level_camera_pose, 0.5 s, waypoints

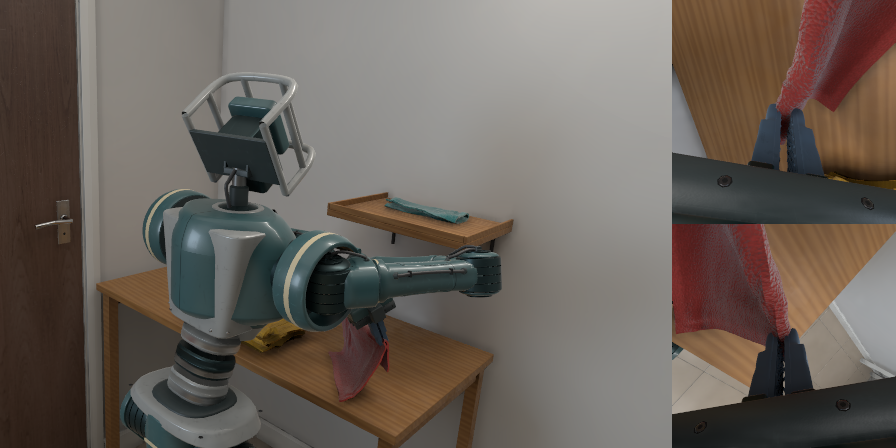R 162 594 1258, 40 90 18, 82 -44 38, 4. L 81 599 1444, 41 89 19, -81 45 -37, 8. Base. Camera 754, 2 24 97, 100 -8 0
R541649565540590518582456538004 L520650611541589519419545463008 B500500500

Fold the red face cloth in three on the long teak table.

R545639571543583535564445553000 L514640610543583536435556448004
